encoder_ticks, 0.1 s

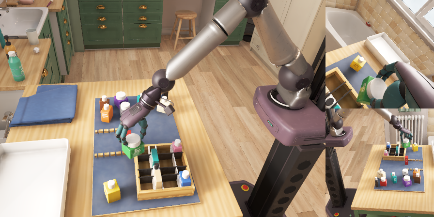R joints 5 43 10 92 19 11 -35, 654 60 181, 0 -1 -100, 96 29 0, 46, tips 15 16 124, 24 77 125, 6 78 125, -10 42 56, -22 42 51. Torso joints 811. Base. Camera 707 745 872, -17 -76 -63, -98 17 6
2110,2537,2159,3091,2264,2171,1648,46,15,16,124,24,77,125,6,78,125,-10,42,56,-22,42,51,811,0,0,2048

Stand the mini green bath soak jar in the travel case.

2262,2543,2326,3125,2237,2204,1476,31,16,35,121,23,67,125,6,69,123,-10,43,55,-21,41,51,811,0,0,2048
